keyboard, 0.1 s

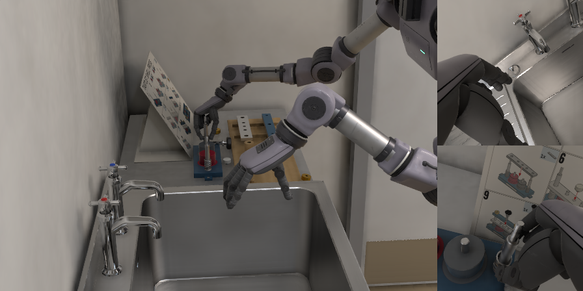R -69 865 2070, -1 94 -34, -99 3 12, 9, tips 16 29 124, 22 60 125, 5 45 62, -12 43 55, -28 40 51. L 63 630 1188, 0 100 0, 100 0 4, 96, tips 15 12 123, 26 -105 124, 5 -106 125, -16 -106 122, -40 -102 103. Base. Camera 923, -1 40 92, 100 3 0

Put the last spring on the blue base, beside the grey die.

R> x9
